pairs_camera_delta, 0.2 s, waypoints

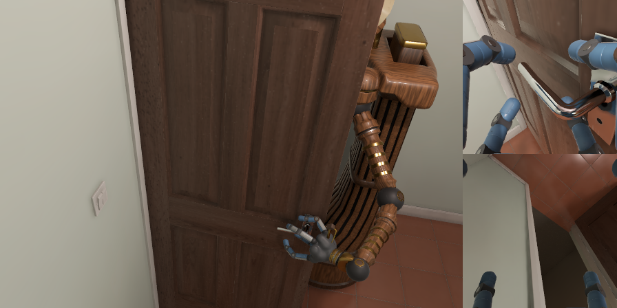R 55 -694 2326, -1 85 52, -28 50 -82, 195, tips 0 -110 179, 109 0 179, 0 109 179, -109 0 179. L 252 310 1613, -71 -38 59, 56 -82 15, 90, tips 0 57 179, 51 0 179, -1 -53 179, -51 0 179. Camera 2239, 5 -79 -61

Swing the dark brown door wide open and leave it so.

R: position x=+0 y=+0 z=+1 thumb thumb_x=+0 thumb_y=+0 thumb_z=+0 | L: position x=+11 y=+15 z=-19 rotation rx=+0.4 ry=-4.8 rz=-2.9 grip=+22 thumb thumb_x=+0 thumb_y=+9 thumb_z=+0 index index_x=+12 index_y=+0 index_z=+0 middle middle_x=+1 middle_y=-11 middle_z=+0 ring ring_x=-13 ring_y=+0 ring_z=+0
